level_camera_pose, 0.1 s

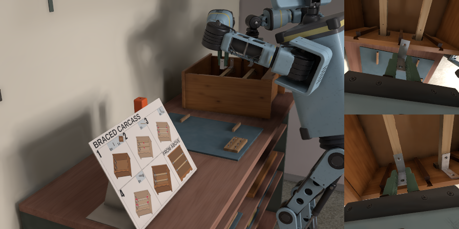R 426 552 2229, 1 100 1, -91 0 40, 19. L 232 490 1926, -1 100 -2, 87 0 -49, 19. Base. Camera 750, -1 36 93, 100 2 0
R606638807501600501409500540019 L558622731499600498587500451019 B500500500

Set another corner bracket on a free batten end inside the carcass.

R607640808501600501409500540000 L569630736499600498590500457000
